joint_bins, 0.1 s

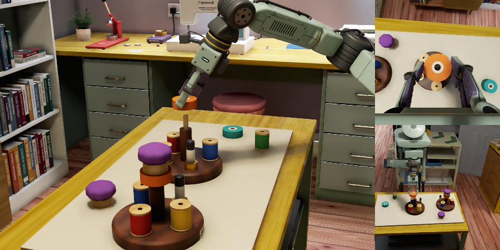R joints 62 109 -68 96 91 -87 -139, 812 -92 198, 50 -4 -86, -6 -100 1, 59. Torso joints 618. Base. Camera 562 1062 537, 20 -92 -33, -98 -20 -2

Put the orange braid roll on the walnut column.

127 128 128 130 128 128 131 118 128 128 128 128
